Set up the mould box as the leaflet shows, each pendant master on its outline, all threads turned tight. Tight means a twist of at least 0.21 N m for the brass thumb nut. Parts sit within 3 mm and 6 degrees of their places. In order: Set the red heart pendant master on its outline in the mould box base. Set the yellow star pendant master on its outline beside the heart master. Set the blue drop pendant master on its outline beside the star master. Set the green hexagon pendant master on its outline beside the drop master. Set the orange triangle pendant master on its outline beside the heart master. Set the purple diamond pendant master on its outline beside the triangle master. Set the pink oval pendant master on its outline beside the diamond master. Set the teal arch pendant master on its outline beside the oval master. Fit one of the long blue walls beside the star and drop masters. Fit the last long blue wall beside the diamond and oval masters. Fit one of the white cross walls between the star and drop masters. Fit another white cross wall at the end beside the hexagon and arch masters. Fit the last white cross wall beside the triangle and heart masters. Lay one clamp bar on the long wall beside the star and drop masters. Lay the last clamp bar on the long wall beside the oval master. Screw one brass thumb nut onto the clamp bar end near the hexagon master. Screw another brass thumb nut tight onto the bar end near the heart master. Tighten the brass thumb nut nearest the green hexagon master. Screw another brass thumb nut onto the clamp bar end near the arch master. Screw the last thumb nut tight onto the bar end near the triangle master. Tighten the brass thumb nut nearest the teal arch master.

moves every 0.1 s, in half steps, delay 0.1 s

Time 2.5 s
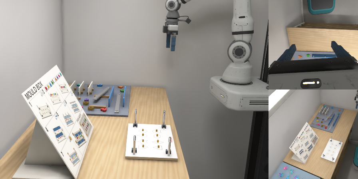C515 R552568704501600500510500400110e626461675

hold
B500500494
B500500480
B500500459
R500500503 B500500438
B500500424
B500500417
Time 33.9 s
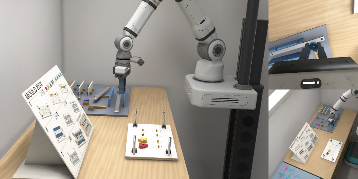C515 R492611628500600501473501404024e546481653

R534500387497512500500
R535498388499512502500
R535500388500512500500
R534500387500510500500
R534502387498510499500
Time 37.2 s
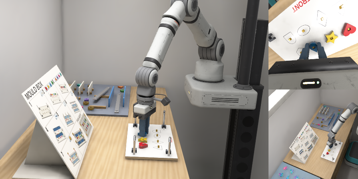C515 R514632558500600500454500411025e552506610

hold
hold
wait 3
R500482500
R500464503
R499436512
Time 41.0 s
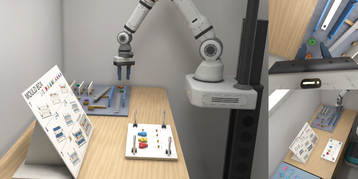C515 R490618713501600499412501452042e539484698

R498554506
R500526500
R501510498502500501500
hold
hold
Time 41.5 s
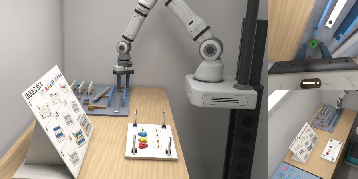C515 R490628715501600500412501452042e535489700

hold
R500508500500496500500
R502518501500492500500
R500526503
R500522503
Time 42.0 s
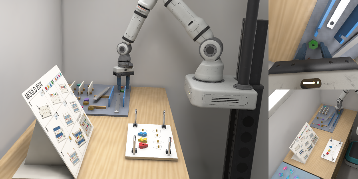C515 R490631715501600500414501449042e533491700

R500514500
hold
hold
R500498500500498500460
R500498500500498500460
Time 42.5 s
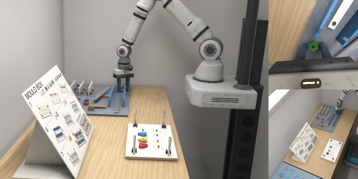C515 R490633715501600500414501449042e532492701

R500500500500500500460
R500500500500502500465
hold
hold
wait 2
R500484500
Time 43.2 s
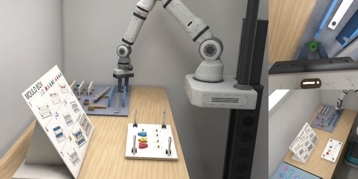C515 R490633715501600500414501449029e532492701

R500464500
R501432498500498500500
R503414490500496500500
R506410462500488500500
R511426430500482500500
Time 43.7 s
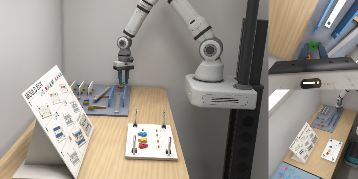C515 R490619714500600500415500448029e539485698

R514456403500472500500
R516482387498464499500
R518498381498456499500
R520502379498450499500
R520500379500446500500
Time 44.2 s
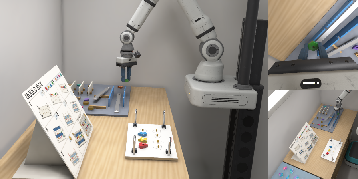C515 R495611685501600501437501422029e548476681

R518500378500446500500
R518500378498446499500
R518500378497446500500
R517500379497446500500
R517500379500448500500
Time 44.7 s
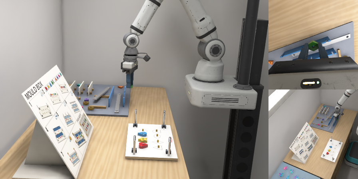C515 R500611655500600501479501402029e551475667

R518500378500448500500
R518500378498446499500
R518500378498446499500
R517500379498446499500
R517500379497448500500
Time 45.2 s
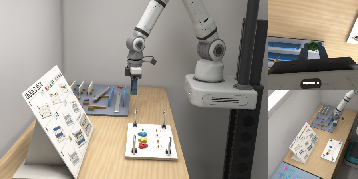C515 R504611628500600501520501402029e552476654

R517500379497448500500
R517500379498448499500
R518500378500446500500
R518500378500448500500
R518502378499450502500
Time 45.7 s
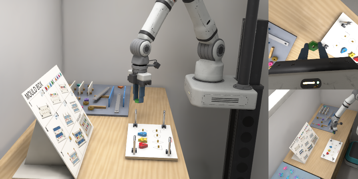C515 R509611598500600501562501421029e555481639

R517508382498456499500
R515522388498462499500
R512554416498472499500
R507582448499480502500
R504582478
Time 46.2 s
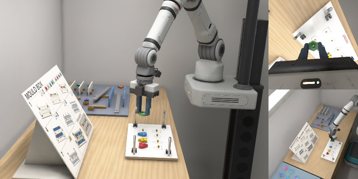C515 R513621571500600501585501447029e554494620

R500558493
R500528500498500499500
hold
hold
hold
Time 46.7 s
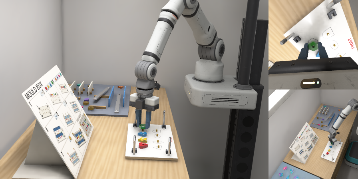C515 R513629571500600501585500448029e551499617

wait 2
R500502500
R500506500500498500500
R500508500
R500508500
R500506500
R500508500
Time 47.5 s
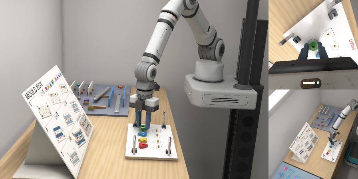C515 R513630571500600501586500449029e551500617

R500510500
R500512500
hold
hold
hold
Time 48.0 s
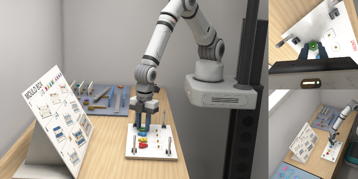C515 R513632571500600500586500449029e550501616

R500502500500500500510
R500502500500500500509
hold
hold
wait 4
R500484500
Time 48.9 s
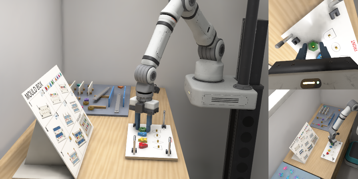C515 R513633571500600501586500449038e550501616

R500464500
R500436500
R501418506
R497414530
R491426561500502500504
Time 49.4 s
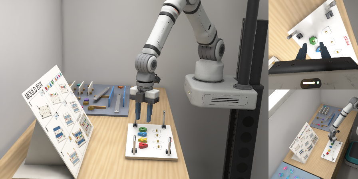C515 R513617572500600500586500449038e555492622

R486452590500506500500
R484476606500508500500
R482492615503512500500
R481498617503514500500
R481500617500518500500
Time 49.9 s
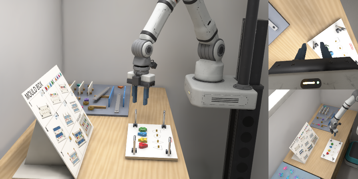C515 R509611595500600501582500443042e555483635

R484500616500520500500
R484498616500522500500
R482498615502522501500
R482500615502522501500
R482500615503520500500
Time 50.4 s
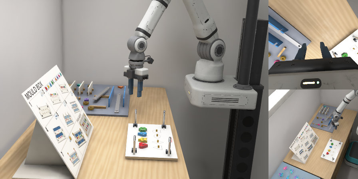C515 R504611626500600500570500428042e553477653

R484500616501520498500
R481500617500522500500
R481500617502522501500
R482500615502522501500
R482500615503522500500
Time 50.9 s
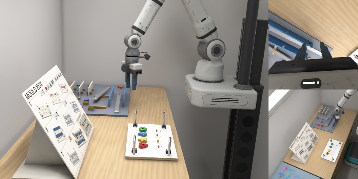C515 R500611652500600500557500418042e551475664

R482500615500522500500
R481500617500520500500
R481500617502520501500
R481500617503522500500
R482500615503522500500
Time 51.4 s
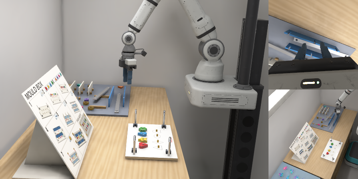C515 R494611684500600500539500408042e548476681

R482500615501522498500
R482500615500520500500
R481504617502518501500
R482510615502516501500
R484522613503512500500
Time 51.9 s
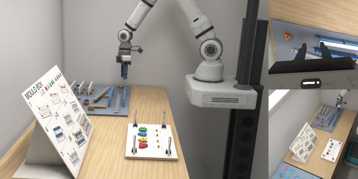C515 R490611710500600500524500403042e546478693

R483534608501510498500
R487554593
R488568574502504501500
R494564544
R497548518
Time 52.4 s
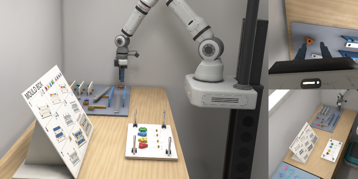C515 R486623733501600500518500402042e538489707

R499524502
hold
R500500500
hold
hold
R500512500
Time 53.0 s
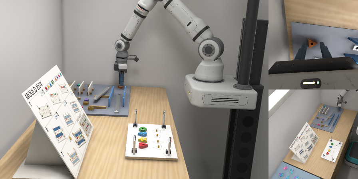C515 R486628734500600500518500402042e535493710

R500524500500502500500
R500526500
R500520500
hold
R500504500
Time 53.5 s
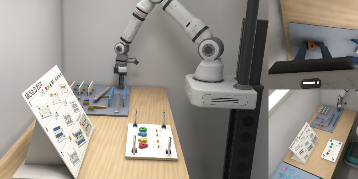C515 R486633734501600500517500401042e532496711

hold
R500500500500500500460
R500500500500500500460
R500500500500500500460
R500500500500500500463
hold
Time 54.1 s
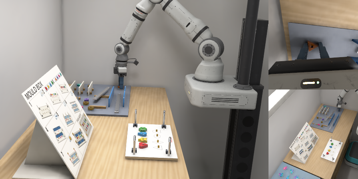C515 R486633734500600500517500401029e532496711

hold
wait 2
R502484501
R501464498
R502438491
R504422478
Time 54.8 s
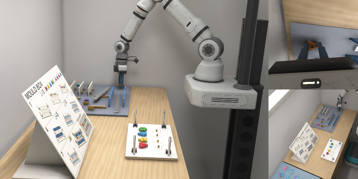C515 R486627733500600500517500401029e535492710

R509422449498502499500
R515434418498504499500
R520456395500510500500
R521472387500514500500
R522486386498518499500
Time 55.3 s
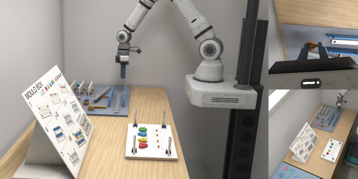C515 R490612714500600501511501401029e545480696

R520494385498524499500
R520498385500530500500
R520498385499532502500
R522500383497534500500
R522500383497536500500
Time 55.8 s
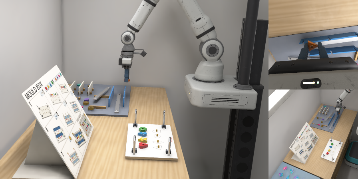C515 R495611688500600501489501401029e548476684

R522500383498536499500
R520500385500536500500
R520500385500536500500
R519500383497536500500
R520498382497536500500
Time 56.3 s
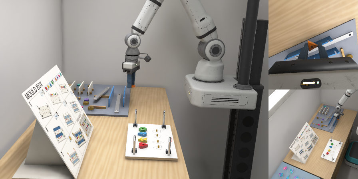C515 R501612656500600501457501410029e551475667

R519500383497536500500
R519500383500536500500
R520500385498536499500
R522500383498536499500
R522500383497536500500
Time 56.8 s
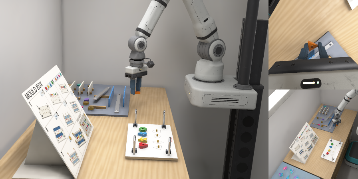C515 R507612628501600501431501427029e554476653

R519500383499536502500
R519500383500536500500
R519500383498536499500
R520500382498536499500
R520500385497536500500
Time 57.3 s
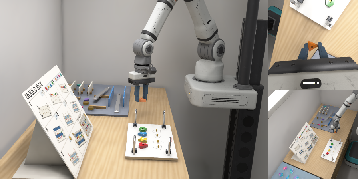C515 R512612602500600501414501449029e556480641

R520500385500536500500
R520498385500536500500
R522500383500536500500
R522500383497534500500
R520502385497532500500
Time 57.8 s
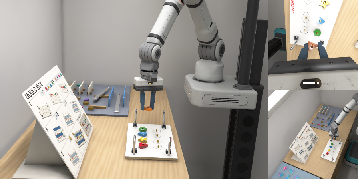C515 R518612570500600501402500481029e559489623

R520504385497528500500
R520510385500522500500
R519520386500516500500
R518534391500512500500
R515554408
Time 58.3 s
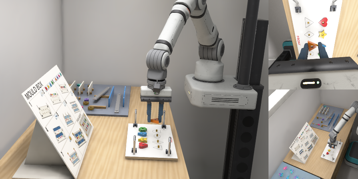C515 R522615544500600502400500498029e561499610

R514570430497504500500
R508566460
R502550484
R498524499
hold
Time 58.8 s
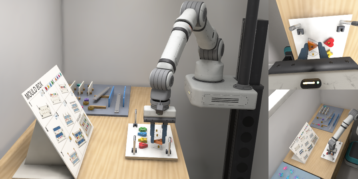C515 R525629532500600501400500501029e560516599

R500500500
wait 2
R499502502
R500504503
R500506503
R500506500
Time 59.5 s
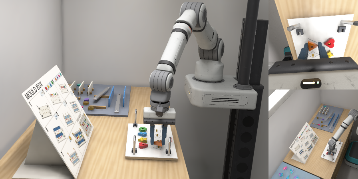C515 R525630532500600500400500501029e560516599

R500508500
R500510500
R500510500
R500512500
hold
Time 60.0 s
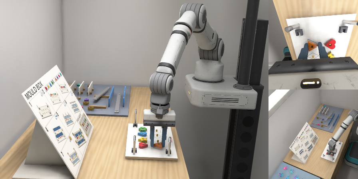C515 R525632532500600500400500501029e559517598

hold
hold
R500502500500500500510
R500502500500500500509
hold
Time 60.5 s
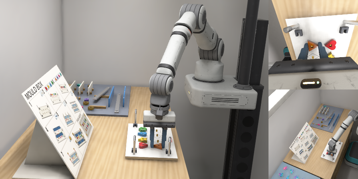C515 R525633532500600501400500501038e559518598

hold
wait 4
R500482500
R498466503
R489444517
R480438540500500500496
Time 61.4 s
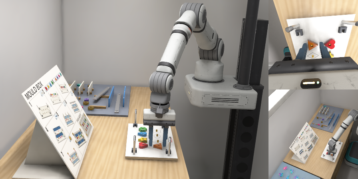C515 R525629532500600500400500501038e560514600

R462446566
R449468589
R441486601503498500500
R439496602503496500500
R439498602
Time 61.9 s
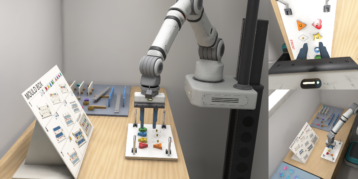C515 R513619551500600501400500500034e554502612

R441500603500496500500
R440500605
R439500602500496500500
R439500602
R439498602502496501500
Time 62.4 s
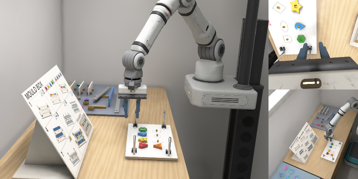C515 R500619574501600500400501497034e547497623

R440500605502496501500
R441500603500496500500
R439500602500496500500
R439498602
R439498602502496501500
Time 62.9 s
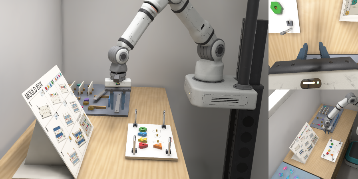C515 R483619602501600500400501493034e537494639

R441500603502496501500
R439500602500496500500
R439500602500496500500
R439500602
R441500603502496501500
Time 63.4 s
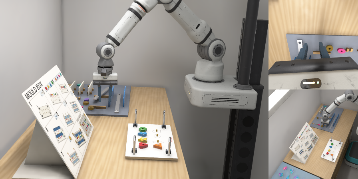C515 R467619627501600500400501490034e529496652

R441500603502496501500
R439500602
R439500602500498500500
R441504601500498500500
R444516596
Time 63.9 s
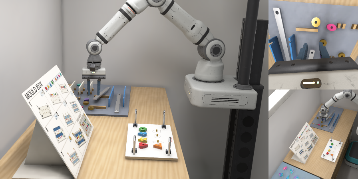C515 R453620650501600500401501488034e523500663

R452532582
R469542550
R488540519
R500524500
hold
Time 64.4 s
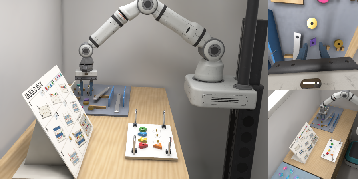C515 R443627666501600500401501487034e515509672

hold
hold
hold
R502512501
R502524501500504500500
R500528500
